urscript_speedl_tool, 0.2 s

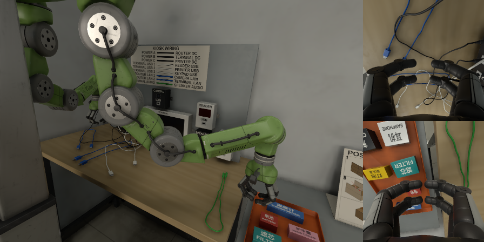R 280 414 514, 3 100 4, -78 0 63, 3, tips 19 -9 131, 18 10 130, -18 9 131, -18 -9 130. L -499 363 1082, 4 100 -2, 60 0 80, 26, tips 18 21 130, 18 -21 130, -18 -21 130, -18 21 131. Base. Camera 1336, 2 28 96, 100 -6 0

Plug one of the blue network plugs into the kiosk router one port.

speedl(in_tool([0.000, 0.000, 0.000, 0.00, 0.00, 0.00]), a=5) # right
rq_move(250) # right
set_thumb([0.000, 0.000, 0.000]) # right
set_index([0.000, 0.000, 0.000]) # right
set_middle([0.000, 0.000, 0.000]) # right
set_ring([0.000, 0.000, 0.000]) # right
speedl(in_tool([-0.034, -0.106, 0.120, 0.08, 0.00, 1.60]), a=5) # left
rq_move(203) # left
set_thumb([0.000, 0.000, 0.000]) # left
set_index([0.000, 0.000, 0.000]) # left
set_middle([0.000, 0.000, 0.000]) # left
set_ring([0.000, 0.000, 0.000]) # left
set_base([0.000, 0.000, 0.00])
